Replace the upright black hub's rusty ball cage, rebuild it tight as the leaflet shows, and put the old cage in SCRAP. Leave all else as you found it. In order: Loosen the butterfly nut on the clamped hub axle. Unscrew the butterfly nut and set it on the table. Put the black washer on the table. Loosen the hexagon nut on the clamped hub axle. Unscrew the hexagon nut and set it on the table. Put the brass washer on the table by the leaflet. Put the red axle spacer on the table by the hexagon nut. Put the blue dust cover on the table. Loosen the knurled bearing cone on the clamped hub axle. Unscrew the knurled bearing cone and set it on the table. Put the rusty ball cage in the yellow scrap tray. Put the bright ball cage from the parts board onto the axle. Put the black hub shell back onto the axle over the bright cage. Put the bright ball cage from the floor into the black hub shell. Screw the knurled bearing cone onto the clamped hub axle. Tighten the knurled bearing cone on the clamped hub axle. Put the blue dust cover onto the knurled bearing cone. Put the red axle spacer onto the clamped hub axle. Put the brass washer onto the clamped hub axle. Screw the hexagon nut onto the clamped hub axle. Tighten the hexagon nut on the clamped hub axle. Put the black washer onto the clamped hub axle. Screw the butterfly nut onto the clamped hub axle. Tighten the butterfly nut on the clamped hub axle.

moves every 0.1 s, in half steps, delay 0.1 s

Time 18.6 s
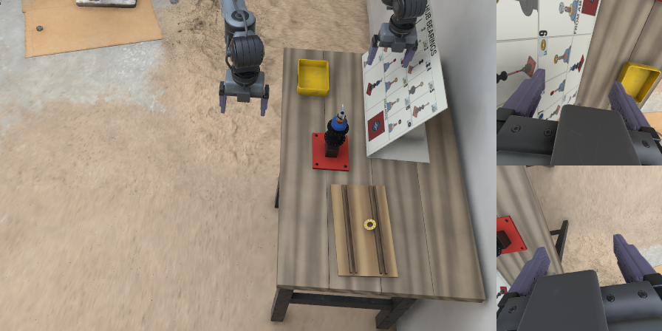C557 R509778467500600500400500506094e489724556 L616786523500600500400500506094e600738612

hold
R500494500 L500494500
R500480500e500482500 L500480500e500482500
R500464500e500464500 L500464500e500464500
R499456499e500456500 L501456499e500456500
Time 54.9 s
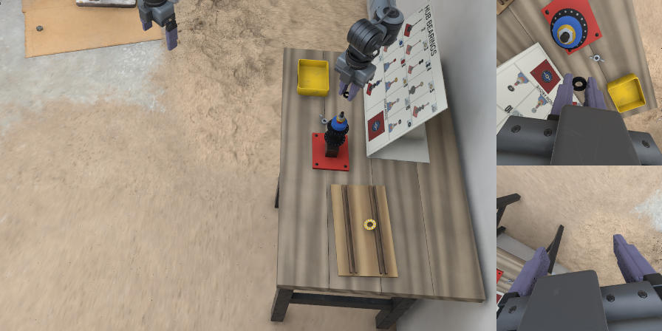C557 R450767522500600500428500570094e493713601 L583785491500600500422500562021e601727574

L515582551501454501500
L511588539501476501500
L506592530
L508594523
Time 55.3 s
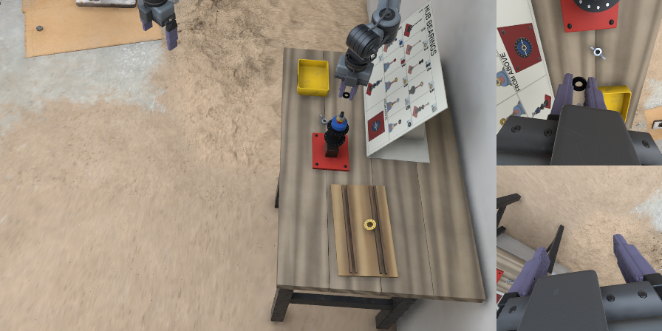C557 R450767522500600500428500570094e493713601 L586802503500600501405500531021e621725580

L507590516499500501500
L504580510
L501570504
L500558503
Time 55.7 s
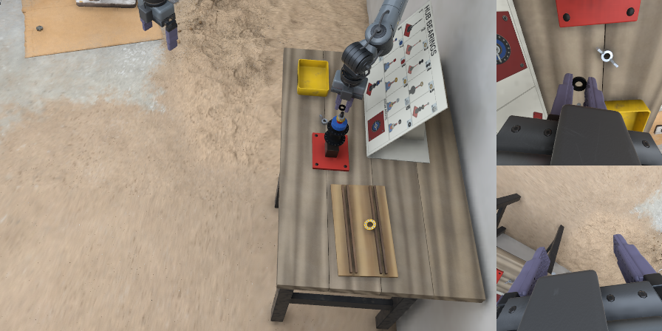C557 R450767521500600500428500570094e493713601 L588824507500600500405500531021e629724571

L499544501
L500530500
L500520500
hold
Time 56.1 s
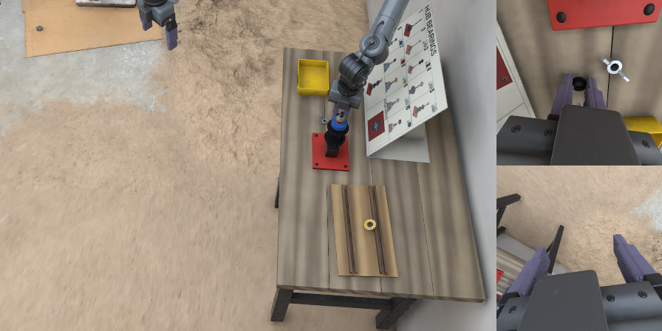C557 R450767521500600500428500570094e493713601 L588833507500600500405500531021e628725567

L500502500
hold
hold
L500502500500500500515
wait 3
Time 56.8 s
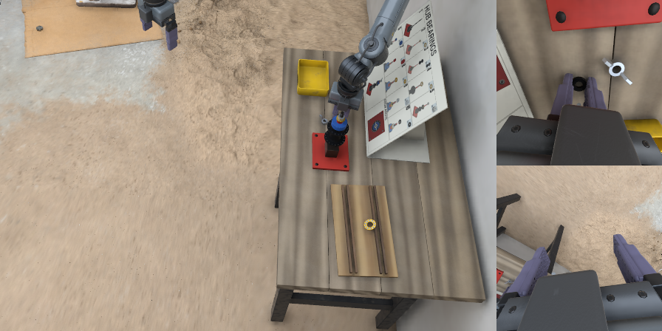C557 R450767521500600500428500570094e493713601 L588833507500600500405500531021e628725567

hold
hold
L504492499
L506474497
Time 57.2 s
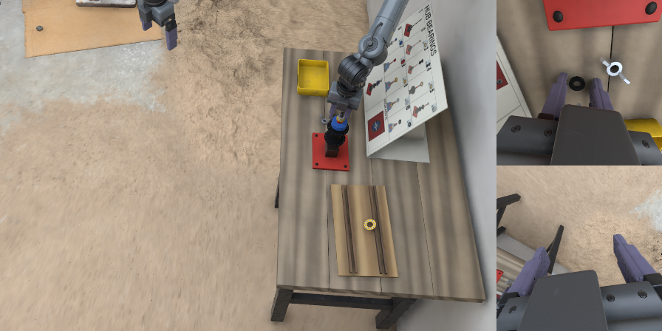C557 R450767521500600500428500570094e493713601 L587833507500600500405500531036e628725568

L500446497500500500496
L496420496
L495404491
L496398484
